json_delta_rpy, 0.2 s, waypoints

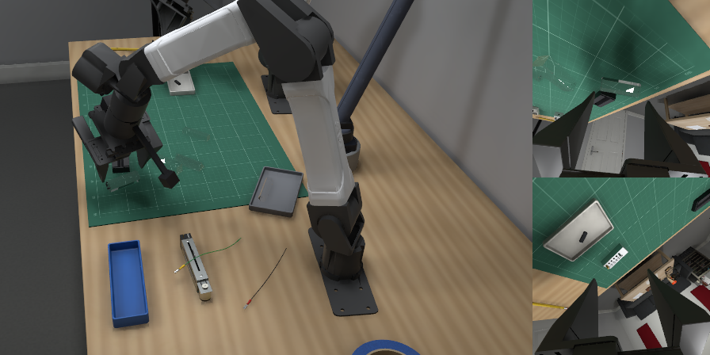R 316 -339 118, 55 27 -79, 13 90 40, 75. L 413 63 42, 28 -45 -85, 86 52 1, 75. Camera 314 953 660, -15 -80 -58, -99 14 6

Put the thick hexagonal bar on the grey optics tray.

{"left": {"position": {"x": -0.9, "y": -2.6, "z": -15.4}, "rotation": {"roll": 0.3, "pitch": 0.6, "yaw": -0.4}}}
